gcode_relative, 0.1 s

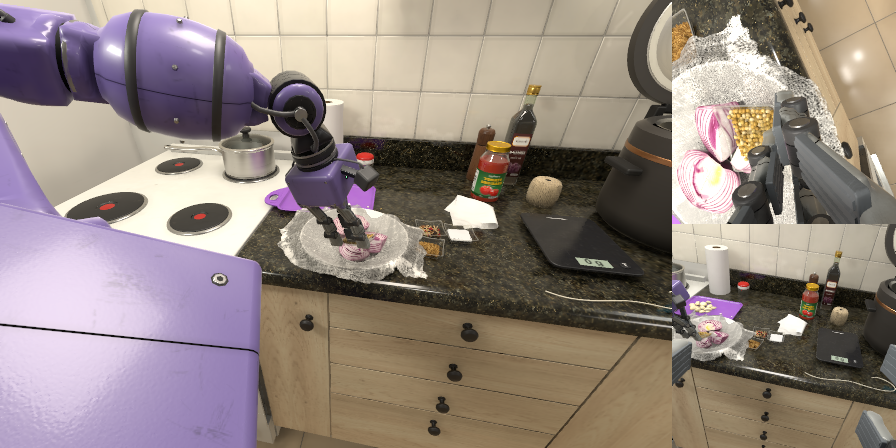R 412 -69 391, 57 77 -29, 78 -61 -10, 128. L 439 428 104, 34 -5 -94, -81 -52 -27, 2. Camera 168 74 413, 48 70 -54, 83 -56 0

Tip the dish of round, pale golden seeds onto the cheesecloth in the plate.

T2 G91 G1 X-4.8 Y6.8 Z2.1 A-3.7 B1.4 C1.1 S0.0
